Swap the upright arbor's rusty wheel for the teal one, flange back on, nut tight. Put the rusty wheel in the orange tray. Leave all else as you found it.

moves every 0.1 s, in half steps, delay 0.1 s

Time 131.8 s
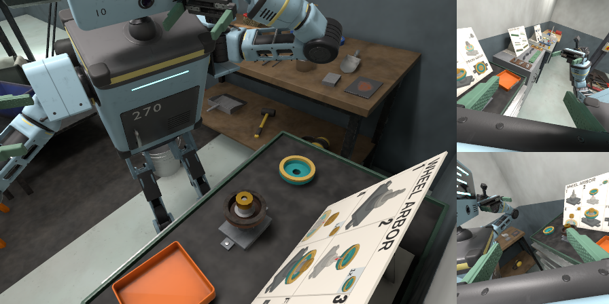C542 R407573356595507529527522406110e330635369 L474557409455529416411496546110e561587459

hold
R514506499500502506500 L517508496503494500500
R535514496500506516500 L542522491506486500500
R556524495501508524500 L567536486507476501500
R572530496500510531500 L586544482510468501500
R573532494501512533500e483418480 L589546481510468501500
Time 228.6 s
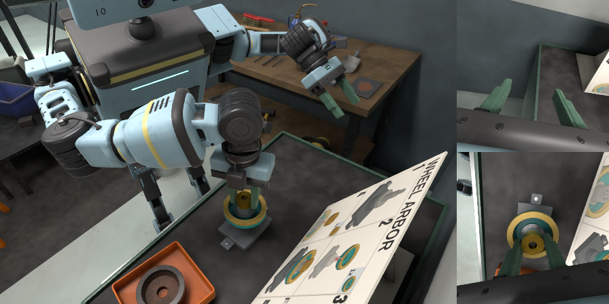C542 R500625348500600499590500456035e425586355 L569611408555562444429500430070e568607504

R500500500501602498500
R500500500501602498500
R500500500501602498500
R501500498501602498500
R501500498501602498500
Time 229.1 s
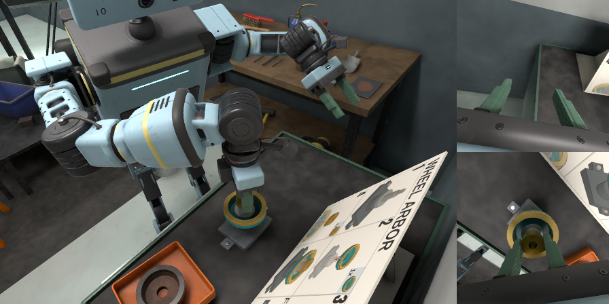C542 R500625348499600500515500401035e425585355 L569611408555562444429500430070e568607504

R501500498500604497500
R501500498500604497500
R501500498500602497500
R501500498500602497500
R500500497500604497500
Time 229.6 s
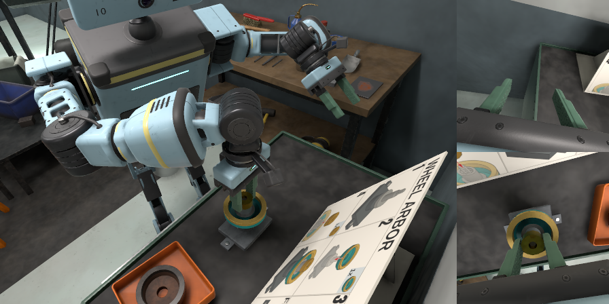C542 R500625349499600500427499432035e425585356 L569611408555562444429500430070e568607504

R500500497500602497500
R500500497500602497500
R500500497500598497500
R500500497498574499500
R500500497498548499500
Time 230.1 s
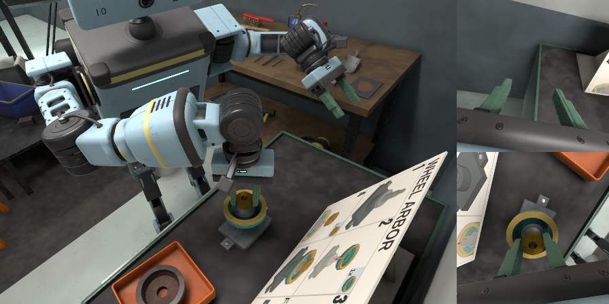C542 R500625349499600500402499520035e425585356 L569611409555562444429500430070e568607504

R500500497498534499500
R500500497498532499500
R500500497498534499500
R498500496498534499500
R498500496498534499500
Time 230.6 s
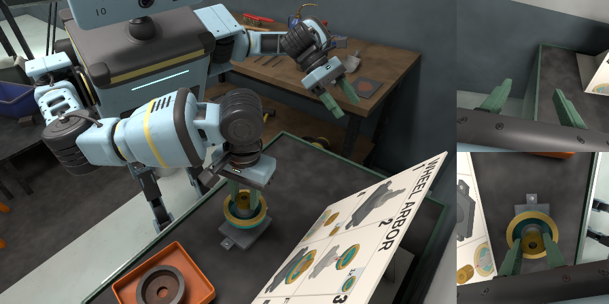C542 R500625349499600501416499554035e425585356 L569611408555562444429500430070e568607504

R500500497498532499500
R500500497498526499500
R500500500500498500500
hold
hold
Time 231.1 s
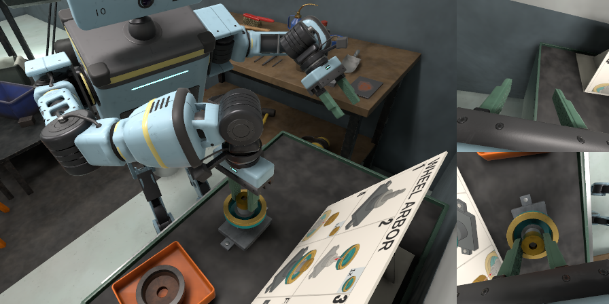C542 R500625348500600500427499568035e425585356 L569611408555562444429500430070e568607504

hold
hold
R500500500500498500514
hold
hold
hold
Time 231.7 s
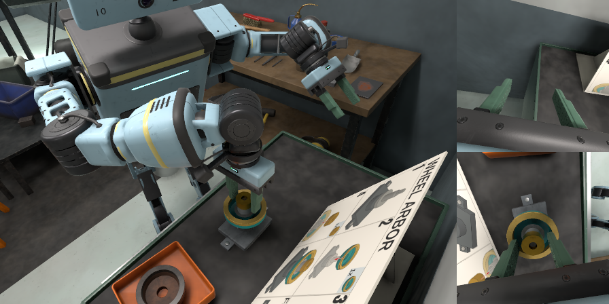C542 R500625348499600500425499566049e425585356 L569611408555562444429500430070e568607504

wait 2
R497472500
R494446500498500499500
R490448499489492491500
R484470497480484483500
R478480495476480479500
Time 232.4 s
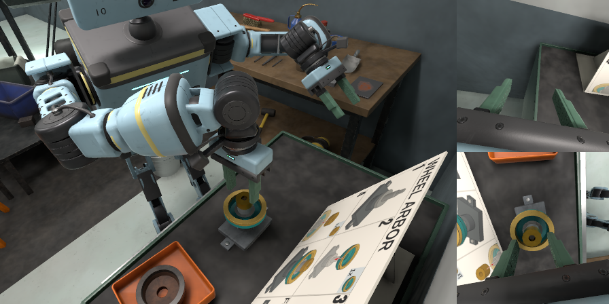C542 R499617348502600497424504564049e423580355 L569611409555562444429500430070e568607504

R477482496476480479508
R477482496476480479500
R479480497476480479507
R479480497477480481500
R479480497477480481507
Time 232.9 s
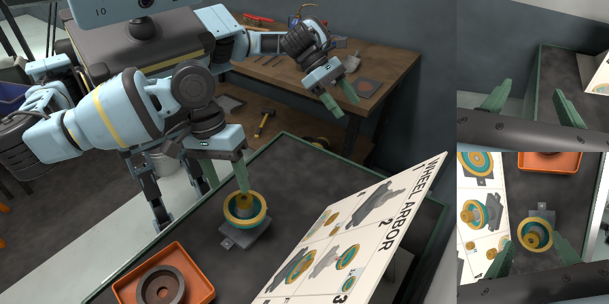C542 R493612347524594476417533545063e405579348 L569611408555562444429500430070e568607504

R476480498477480478500
R476480498477480478510
R477480499476482479500
R479480500476482479500
R479480500477480481500
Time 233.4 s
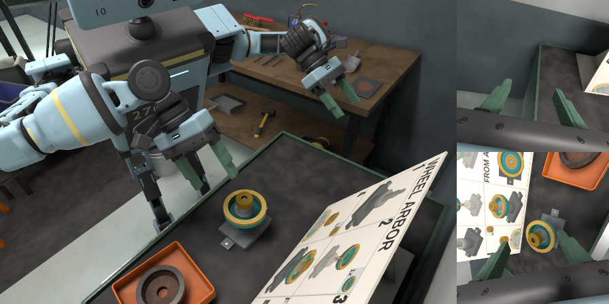C542 R486606347548580463420557519080e389581343 L569611408555562444429500430070e568607504

R477480499477480481500
R482482500480484483500
R487488500486490488500
R494494500494494495500
R497498500498498499500
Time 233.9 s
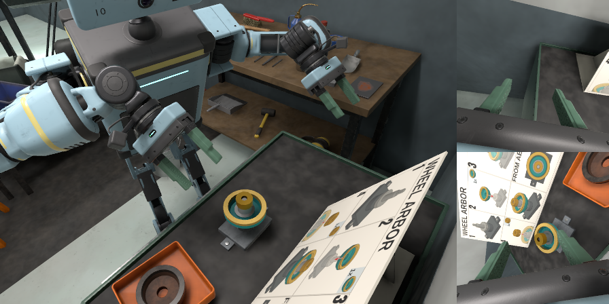C542 R481601347566563458429571495080e375584342 L569611408555562444429500430070e568607504

R500500500
hold
hold
hold
hold
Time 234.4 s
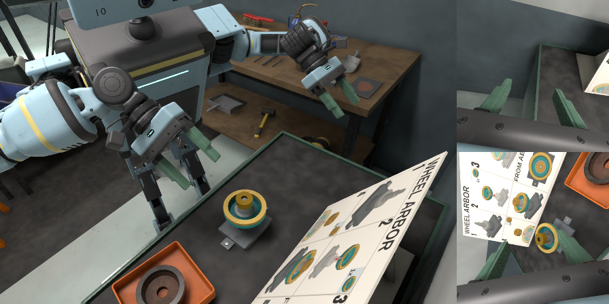C542 R481601347567562458430571493080e374585342 L569611408555562444429500430070e568607504

hold
hold
hold
hold
hold
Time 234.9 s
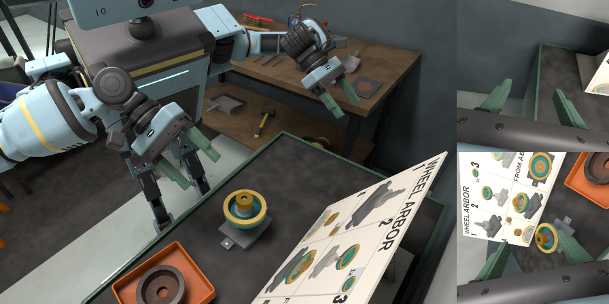C542 R481601347566562458430571494080e374585342 L569611408555562444429500430070e568607504

done
